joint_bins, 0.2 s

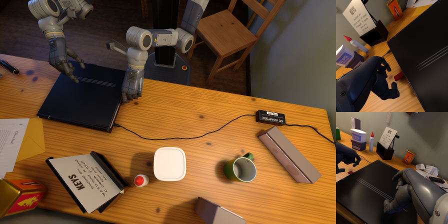R joints 76 44 -64 105 63 -68 6, 509 -273 92, 17 37 -91, 97 9 22, 43, tips 15 8 119, 15 89 125, 6 44 74, -10 40 66, -21 39 60. L joints -30 38 -4 82 -12 -86 26, 545 -57 32, 0 -5 -100, -99 11 -1, 22, tips 17 -21 107, 17 -72 107, 7 -44 70, -10 -41 62, -21 -39 56. Torso joints 445. Base. Camera 854 126 631, -39 -2 -92, -14 99 3

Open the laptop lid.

138 116 118 140 129 137 113 78 128 131 125 129 121 118 128 128 128 128 128 128 128 128 128 137 114 130 148 148 146 102 58 128 128 128 128 129 128 128 128 129 128 129 130 128 128 129 129 128 128 128
